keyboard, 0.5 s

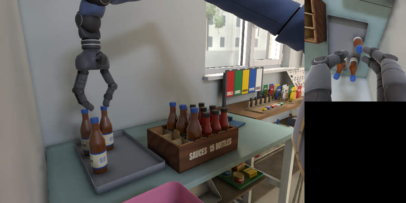R -195 126 615, 1 100 0, -79 0 -62, 37, tips 0 -30 177, 15 29 178, -15 29 178. Base. Camera 387, -1 21 98, 100 4 0

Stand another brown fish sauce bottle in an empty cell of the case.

> a6 f16 s3 x1
